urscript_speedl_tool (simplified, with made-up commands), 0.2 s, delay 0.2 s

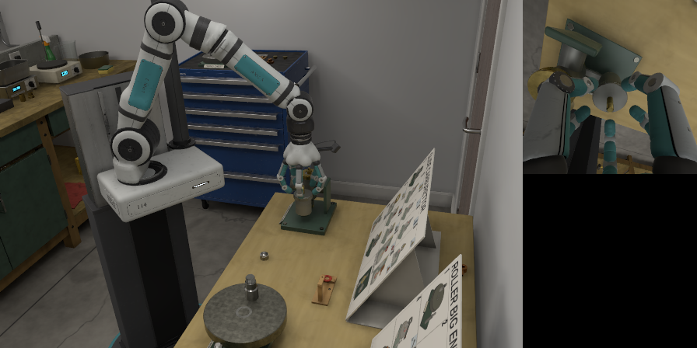R 73 702 1245, 0 100 0, -75 0 -66, 62, tips 0 -39 147, 37 -12 146, 23 31 146, -23 32 146, -37 -12 146. Base. Camera 831, -3 46 89, 100 7 0

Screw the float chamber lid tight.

speedl(in_tool([0.000, 0.004, 0.049, 0.00, 0.00, 0.00]), a=5)
rq_move(153)
set_thumb([0.000, 0.000, 0.000])
set_index([0.000, 0.000, 0.000])
set_middle([0.000, 0.000, 0.000])
set_ring([0.000, 0.000, 0.000])
set_little([0.000, 0.000, 0.000])
set_base([0.000, 0.000, 0.00])
